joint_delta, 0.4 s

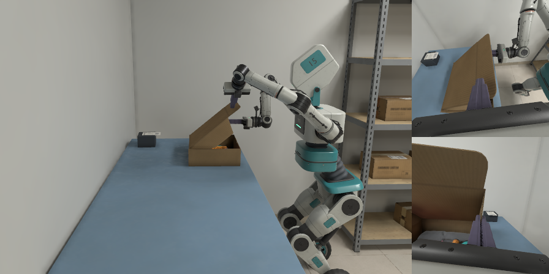R joints 136 20 -142 133 -163 88 143, 564 -146 183, 100 -4 1, -4 -100 -7, 3. L joints 130 32 -105 56 -28 87 -51, 537 113 321, 8 -71 -70, -99 -11 0, 0. Torso joints 198. Base. Camera 712 2005 611, -2 -97 -24, -100 2 0

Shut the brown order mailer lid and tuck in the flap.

R496497499499496508503502 L494470505441502527488504
